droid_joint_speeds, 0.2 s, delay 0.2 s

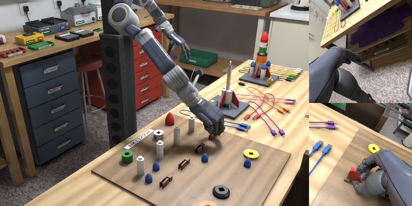R joints 67 37 -72 35 90 -30 -43, 498 -440 844, 7 28 -96, 97 -23 0, 8, tips 15 34 124, 23 57 125, 7 57 125, -10 40 66, -21 39 60. L joints 66 -41 18 94 58 -62 -112, 125 254 856, 0 0 -100, -100 0 0, 96, tips 15 12 123, 21 -106 124, 4 -106 125, -13 -107 122, -28 -104 102. Torso joints 813. Base. Camera 674 -1383 1428, -35 82 -45, 92 39 -1

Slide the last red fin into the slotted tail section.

[0.14, 0.02, -0.13, 0.20, -0.17, -0.03, 0.24, 1.00, 0.000, 0.009, 0.000, 0.000, -0.011, 0.001, -0.002, 0.006, -0.001, 0.000, 0.000, 0.000, 0.000, 0.000, 0.000, 0.00, 0.00, 0.00, 0.00, 0.00, 0.00, 0.00, 0.00, 0.000, 0.000, 0.000, 0.000, 0.000, 0.000, 0.000, 0.000, 0.000, 0.000, 0.000, 0.000, 0.000, 0.000, 0.000, 0.000, 0.000, 0.000, 0.00]
